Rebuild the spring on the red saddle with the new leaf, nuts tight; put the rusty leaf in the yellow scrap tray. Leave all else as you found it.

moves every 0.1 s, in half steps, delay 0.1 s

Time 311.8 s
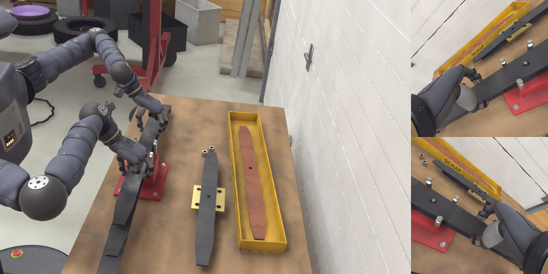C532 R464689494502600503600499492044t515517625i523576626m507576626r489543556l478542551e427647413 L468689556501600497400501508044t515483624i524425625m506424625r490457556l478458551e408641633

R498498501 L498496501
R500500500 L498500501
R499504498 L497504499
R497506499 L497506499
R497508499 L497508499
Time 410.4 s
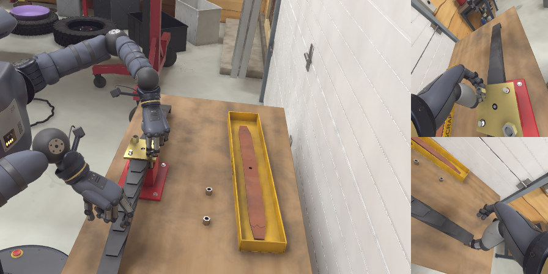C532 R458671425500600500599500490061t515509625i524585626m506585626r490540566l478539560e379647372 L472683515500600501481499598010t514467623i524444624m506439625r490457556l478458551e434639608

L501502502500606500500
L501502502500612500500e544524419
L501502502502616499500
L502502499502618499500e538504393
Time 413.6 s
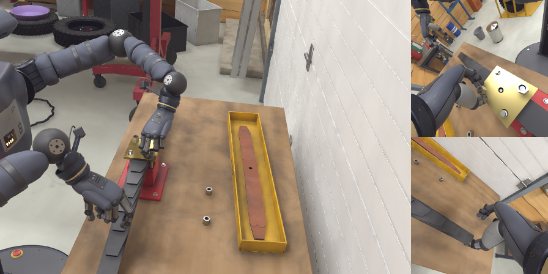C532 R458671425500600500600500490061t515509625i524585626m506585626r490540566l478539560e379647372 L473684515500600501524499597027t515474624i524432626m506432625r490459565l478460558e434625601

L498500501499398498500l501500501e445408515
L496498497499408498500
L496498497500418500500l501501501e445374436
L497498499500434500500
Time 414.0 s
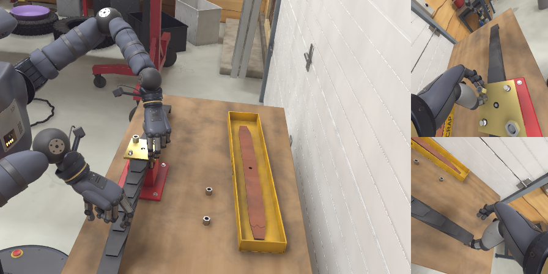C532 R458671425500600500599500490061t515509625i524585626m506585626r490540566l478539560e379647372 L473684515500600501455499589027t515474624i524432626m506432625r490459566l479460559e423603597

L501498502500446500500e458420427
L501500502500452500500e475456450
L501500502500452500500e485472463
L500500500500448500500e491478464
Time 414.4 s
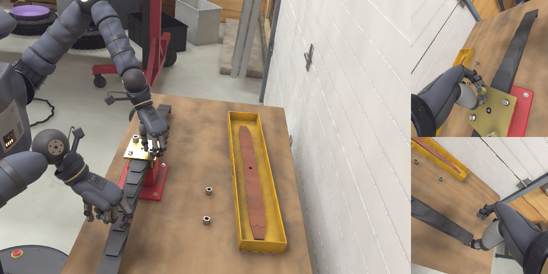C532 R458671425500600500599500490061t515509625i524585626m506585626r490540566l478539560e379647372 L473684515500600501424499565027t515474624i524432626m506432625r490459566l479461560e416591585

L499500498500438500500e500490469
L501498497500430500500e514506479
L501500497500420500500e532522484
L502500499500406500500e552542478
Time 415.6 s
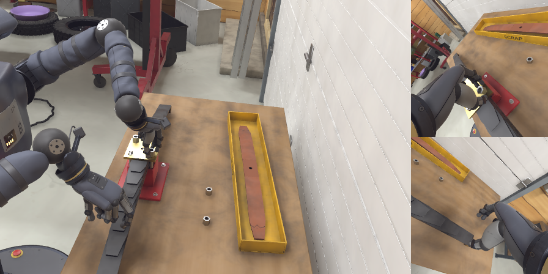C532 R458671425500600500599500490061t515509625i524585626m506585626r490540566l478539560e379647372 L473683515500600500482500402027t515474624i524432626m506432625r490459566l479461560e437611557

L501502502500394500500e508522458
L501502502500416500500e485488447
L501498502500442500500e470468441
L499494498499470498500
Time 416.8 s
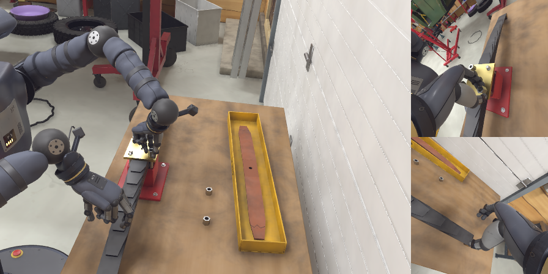C532 R458671425500600500599500490061t515509625i524585626m506585626r490540566l478539560e379647372 L473683515500600499553499415017t515469624i524438626m506437625r490459566l479461560e434609545

L500500500500512500500i500501499m500505500
L500500500500514500500t500494498i499505498m500502498l500500499e507508514
L499500498500526500500t501486496i498508497m500505497r500500497l500500498e511510521
L500500500500546500500t502480493i498512496m499508495l501500497e510504529
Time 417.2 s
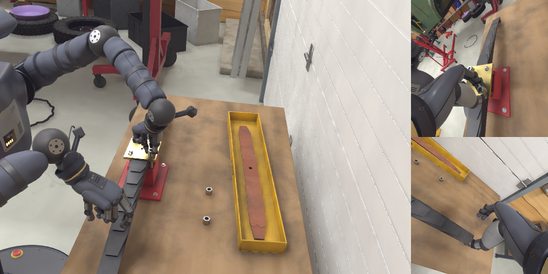C532 R458671425500600500599500490061t515509625i524585626m506585626r490540566l478539560e379647372 L473683515500600499543500410014t515469624i524439626m506440625r490459566l479461559e435611548

L500500500500578500500t501485495i498511496m499507497r500500497
L500500500500602500500t502488497i498510497m500505498r500500497l501500497
L500500500500614500500t502488497m500505498r500500497
L500500500500618500500t502485496i498511497m500506498r500500497l500500497e495486579
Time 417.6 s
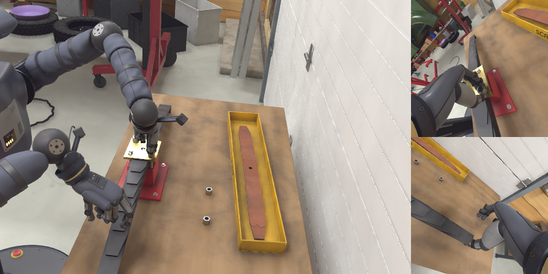C532 R458671425500600500600500490061t515509625i524585626m506585626r490540566l478539560e379647372 L473684515499600500474500404012t514467624i524440626m506441625r490460562l480461556e434606557

L500500500500618500500t502483494i498512496m500507497r500500497e506510600
L500500500500616500500t502482494i498513495m500508497l500500498
L500500500500616500500r500499497l500499498
L499500498500618500500t503482494e484516609
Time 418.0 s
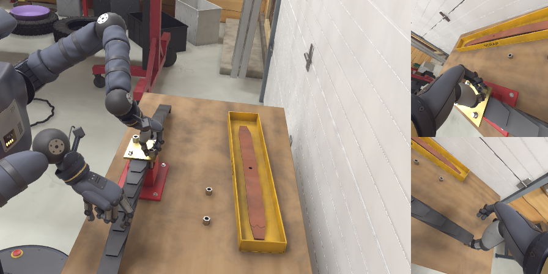C532 R458671425500600500600500490061t515509625i524585626m506585626r490540566l478539560e379647372 L473684515499600500415499448011t514467624i524440626m506441625r491460559l479461553e434608578

L499500498500618500500r499499498
L497500499498614501500e477536606
L497500499498602501500r499499499l500499499
L497500499500592500500
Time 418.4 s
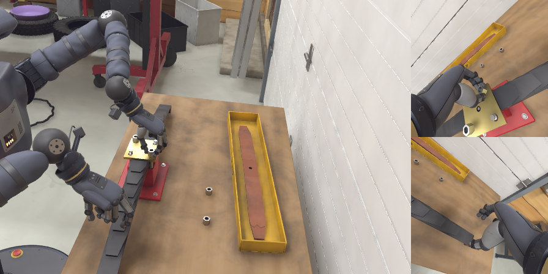C532 R458671425500600500600500490061t515509625i524585626m506585626r490540566l478539560e379647372 L473684515499600501404499529011t514467624i525440626m506441625r490459557l479460552e429615600

L497500499500586500500
L497500499498582501500
L497500499498578501500
L497500499501578502500
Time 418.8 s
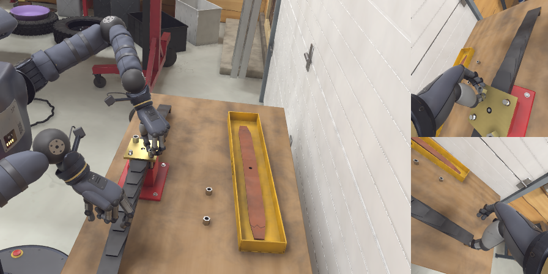C532 R458671425500600500599500490061t515509625i524585626m506585626r490540566l478539560e379647372 L473684515501600501439500579011t514467624i524440626m506441625r490458556l478459551e429625609

L497500499501582502500
L497500499499584503500t505482493r500499499l500499500
L498500501501592502500
L498500501500604500500e544544442
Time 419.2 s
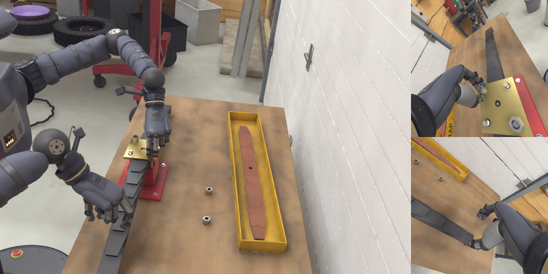C532 R458671425500600500599500490061t515509625i524585626m506585626r490540566l478539560e379647372 L474684515500600501494500600011t514467624i525440626m506441625r490458556l478459551e435637606

L497500499500614500500
L497500499500618500500e544518406
L498500501500618500500t503485495i497512496m499505497
L498500501502618499500t504483494m499506497e533502387
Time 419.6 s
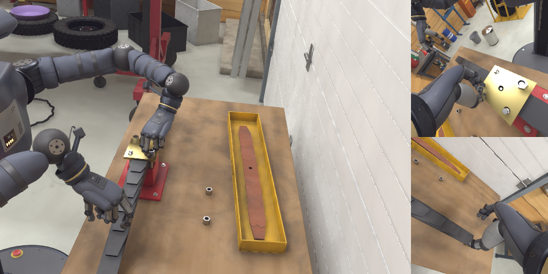C532 R458671425500600500599500490061t515509625i524585626m506585626r490540566l478539560e379647372 L474684515501600499576500564011t515467624i524440626m506442625r490457556l478458551e444642587

L498500501502612499500t503487497i498510497m500503499
L500500500502600499500t503485496i498511496m500504499e510480410
L500500500502594499500t502482494i498513495m500505498e500448420
L498500501502594499500t502481493e487418421
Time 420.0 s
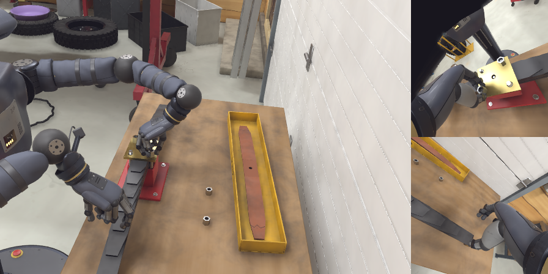C532 R458671425500600500600500490061t515509625i524585626m506585626r490540566l478539560e379647372 L473684515500600499600500494011t516467624i524440626m506442625r490457556l478458551e447637567

L500500500502596499500t502484495i498512496m500504498e476414427
L501500502502586499500t502487496i498510497m500502499e478436444
L501500502500570500500e486462467
L501500502500546500500i497511496
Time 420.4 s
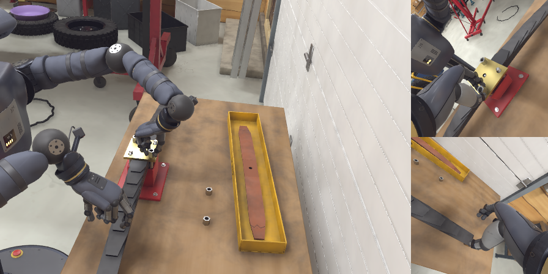C532 R458671425500600500599500490061t515509625i524585626m506585626r490540566l478539560e379647372 L473684515500600500581500442011t515467624i525440626m506442625r490457556l478458551e443624556

hold
hold
Lt501488496
L501500502500496500500t501494499i499505499m500501500
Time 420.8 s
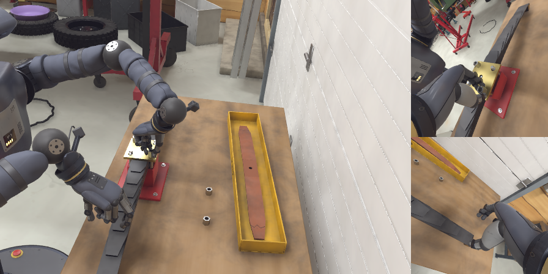C532 R458671425500600500600500490061t515509625i524585626m506585626r490540566l478539560e379647372 L473684515500600500572500431011t515467624i524440626m506442625r490457556l478458551e443623555

L503500501500490500500t500501500i501500500m500499500
L503500501500482500500t500502500i500498500m500498500
L501500502499474498500t501503500i500497500m500497500
L501500502499456498500t501504500i499496500m500497500e504504512
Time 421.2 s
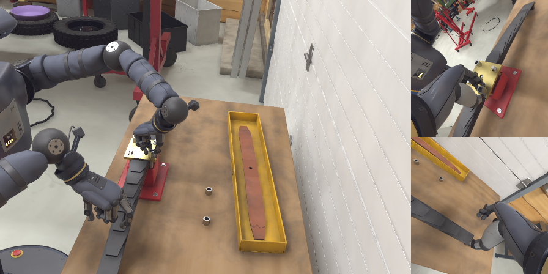C532 R458671425500600500599500490061t515509625i524585626m506585626r490540566l478539560e379647372 L473684515500600500579500438016t515469624i524438626m506440625r490457556l478458551e443624556

L501500502500438500500t500505500i500494500m500493500r500501502l500501502
L500500500498414501500t500503500i500496499r500501504l501502503
L500500500498396501500r500503505l501502505e508526574
L499500503498386501500m501499500r500501506
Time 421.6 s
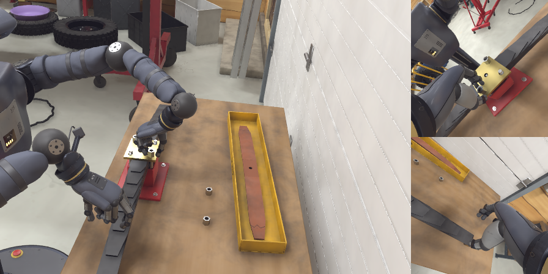C532 R458671425500600500599500490061t515509625i524585626m506585626r490540566l478539560e379647372 L474684515501600500599499486026t515474624i524432626m506433625r490459559l478460553e444627565

L500500504500384500500r500500504e495522610
L499498503500386500500r500500504l500500502e485526617
L498498501497386499500r500500502
L498500501497384499500r500500502l500500502e459484608
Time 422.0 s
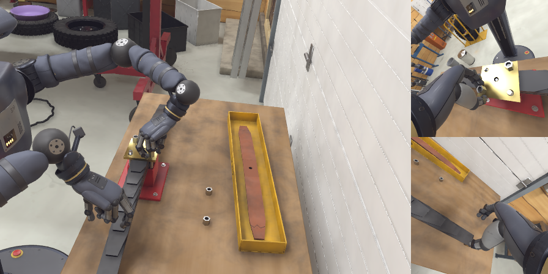C532 R458671425500600500599500490061t515509625i524585626m506585626r490540566l478539560e379647372 L474684515501600501577499564027t515474624i524432625m507433625r490460564l478461557e442631588

L496498502499384498500
L496498500499386498500r500500501e447448572
L496498497499390498500l501500501e445428546
L496498497497400499500e446408514
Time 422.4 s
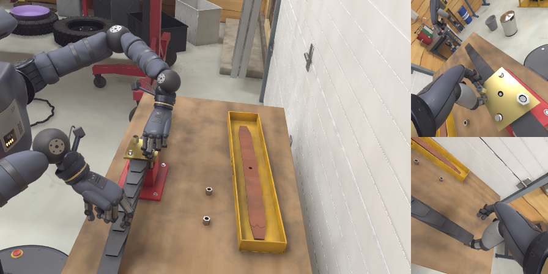C532 R458670425500600500600500490061t515509625i524585626m506585626r490540566l478539560e379647372 L474684516500600502494498600027t515474624i524432625m507433625r490460566l478461559e431620603

L496500497497410499500
L497500499499418498500e446378438
L499498498500434500500
L500496500500446500500e459418424
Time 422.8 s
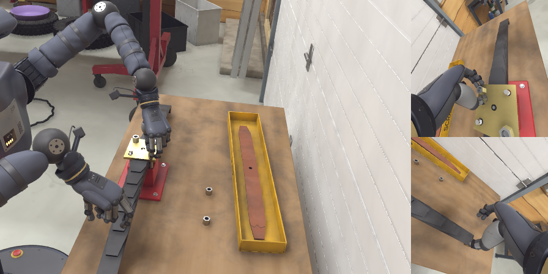C532 R458671425500600500599500490061t515509625i524585626m506585626r490540566l478539560e379647372 L473684515500600501444499583027t515474624i524432625m507433625r490460566l479461559e420597593

L500500500500452500500e476452447
L501500502500452500500e485472461
L501500502500448500500e489480465
L499500498500438500500e500490469
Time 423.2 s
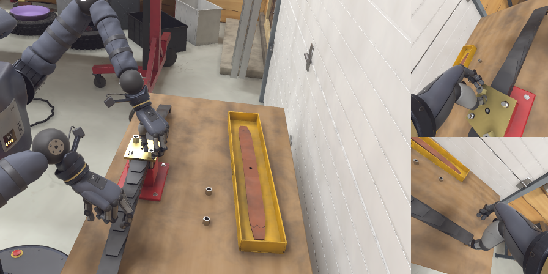C532 R458671425500600500599500490061t515509625i524585626m506585626r490540566l478539560e379647372 L473684516500600501418499558027t515474624i524432625m507433625r490460566l479461559e416590583

L498500496500430500500e516506478
L501500497500420500500e533524486
L502500499500404500500e552542478
L502500499500392500500e558550459
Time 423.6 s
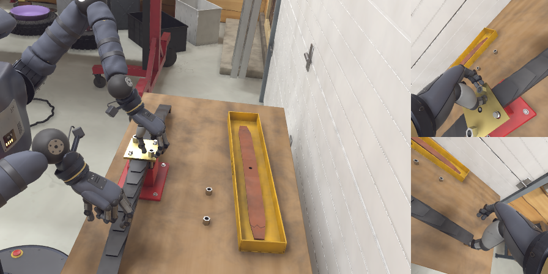C532 R458671425500600500599500490061t515509625i524585626m506585626r490540566l478539560e379647372 L473684515499600501400499507027t515474624i524432625m507433625r490460566l479461559e422594579

L502500499500386500500e555548441
L499502498500384500500e562566442
L499502498500384500500e557568440
L501504502501384502500
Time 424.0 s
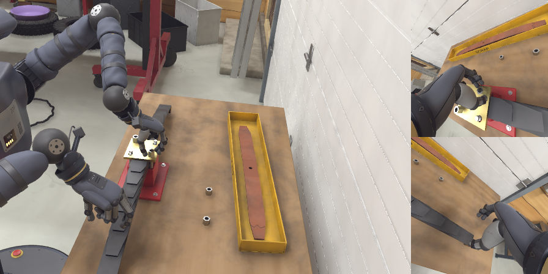C532 R458670425500600500599500490061t515509625i524585626m506585626r490540566l478539560e379647372 L473684515500600500427500432027t515474624i524432625m507433625r490460566l479461559e434607568

L500502500501384502500e517528427
L497500499500384500500
L499498498500386500500e511530452
L501502502501394502500e505522457
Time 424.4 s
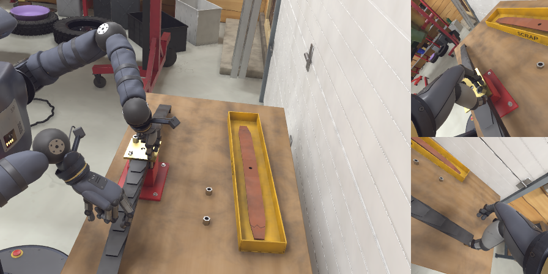C532 R458671425500600500599500490061t515509625i524585626m506585626r490540566l478539560e379647372 L473684515500600500504500400027t515474624i524432625m507433625r490460566l479461559e438613554

L501502502501416502500e484488446
L501500502500442500500e470468441
L499494498499470498500
hold
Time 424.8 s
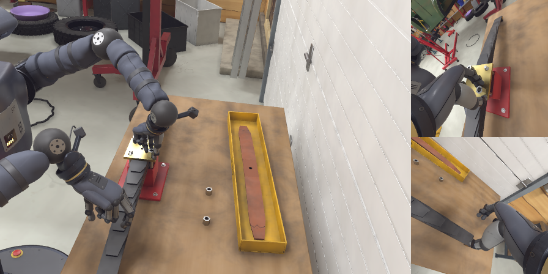C532 R458671425500600500599500490061t515509625i524585626m506585626r490540566l478539560e379647372 L474684515500600500555500417027t515474624i524432625m507433625r490460566l479461559e434610544

L501502502
hold
Lt500495500i500504500m500505500
L497498499500506500500
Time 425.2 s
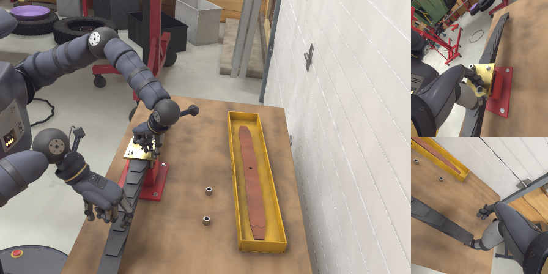C532 R458671425500600500599500490061t515509625i524585626m506585626r490540566l478539560e379647372 L474684515500600500557500418026t515474624i524432625m507433625r490460566l479461559e434610545

L498500501500510500500i500505500m500505500
L500500500500512500500t500496500i500505500m500505500e502502508
L500500500500512500500t500496500i500505500m499500500
L500500500500512500500t500496500i499500500m500499500e504502512
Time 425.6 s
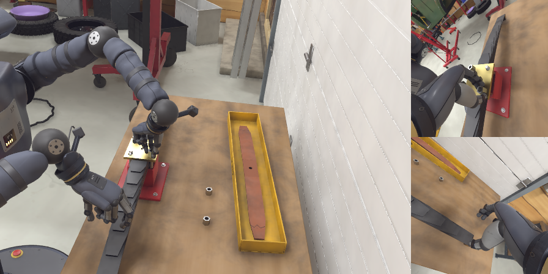C532 R458671425500600500599500490061t515509625i524585626m506585626r490540566l478539560e379647372 L473684515499600500550500413016t515468625i524438626m506438626r490460566l479461559e435610546

L500500500500514500500t500495499i499503499m500504499e505504515
L500502500500526500500t501489496i499506498m500508497r500500497l500500498e509508522
L500500500500546500500t501488495i499508497m499509496e507504528
L500500500500578500500t500488496i499507498m499508497r500500497l501500497
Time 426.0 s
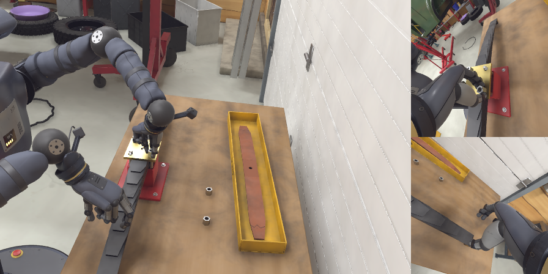C532 R458671425500600500599500490061t515509625i524585626m506585626r490540566l478539560e379647372 L473684515499600500536500407013t516467624i524439625m506438625r490460565l479461558e436611550

L498500501500602500500t499487496m500508497r500500497
L496498502500614500500r500500497l501499498
L498500501500618500500t499485495i499506498m500509497r500500497l500500498e495486579
L498500501498618501500t499483494i499508498r500500497l500500498e506508600
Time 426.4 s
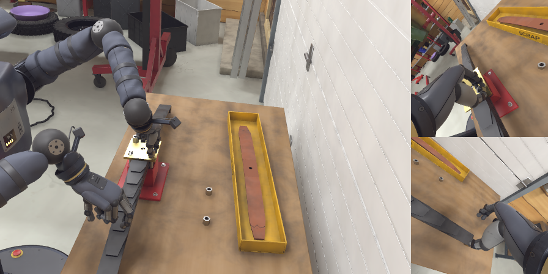C532 R458671425500600500599500490061t515509625i524585626m506585626r490540566l478539560e379647372 L473684515499600500453500412012t517466624i523440625m506439625r490460561l479460555e434606561

L499500503498616501500t499482494m499511496l500500498
L499500503499616498500i499508497r500499497l500499498
L498500501499616498500t498481493l500499498
L499500503500618500500e477528615
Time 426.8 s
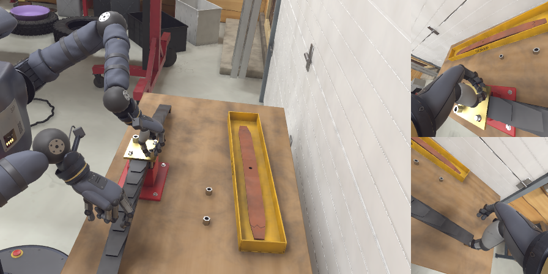C532 R458671425500600500600500490061t515509625i524585626m506585626r490540566l478539560e379647372 L473684515500600501405500467011t517466624i524441625m505440626r490459558l479460553e433609584

L499500503498614501500
L500500504498602501500i498506498r499499499l500499499e478538590
L502500504500592500500
L502500504500584500500
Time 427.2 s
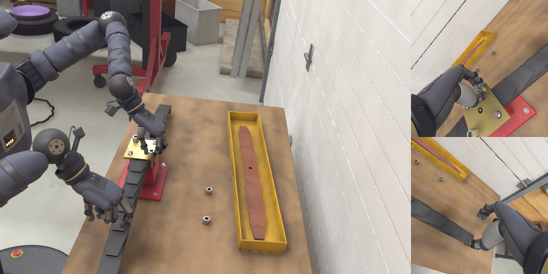C532 R458670425500600500600500490061t515509625i524585626m506585626r490540566l478539560e379647372 L473684515500600501411499545011t516466624i524441625m505440626r490459557l478459551e429616603

L502500504498580501500r500498499
L504500503498578501500
L503500501499580503500e521588519
L504500500499582503500t497482494m501511495e530602505
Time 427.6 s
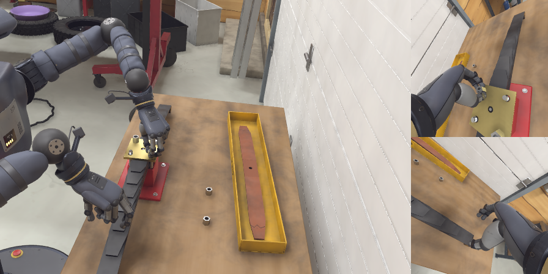C532 R458671425500600500599500490061t515509625i524585626m506585626r490540566l478539560e379647372 L473684515501600501451500587011t516466624i523441625m505440626r490457556l478458551e430629609

L505500502499586503500
L503500501501596502500
L503500501501606502500
L504500500500612504500e547530416
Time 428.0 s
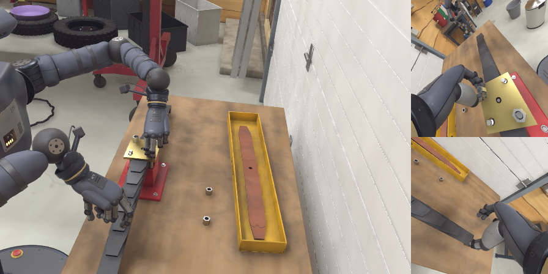C532 R458670425500600500599500490061t515509625i524585626m506585626r490540566l478539560e379647372 L473684515502600501515498599011t516466624i523441625m507439626r490457556l478458551e438643602

L504500498500616504500
L504500498501618502500e540502388
L503500496501618502500
L501500497501610502500e521490395
